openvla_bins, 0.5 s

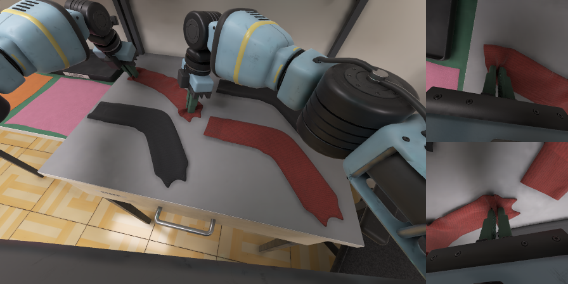R -67 -104 525, -24 63 74, 38 76 -52, 7. L -284 -244 623, 8 27 96, 98 17 -12, 6. Base. Head 5 55. Camera 505, 0 -58 -82

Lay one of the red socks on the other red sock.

127 123 120 127 129 127 18 134 130 119 128 128 128 5 128 128 128 128 128
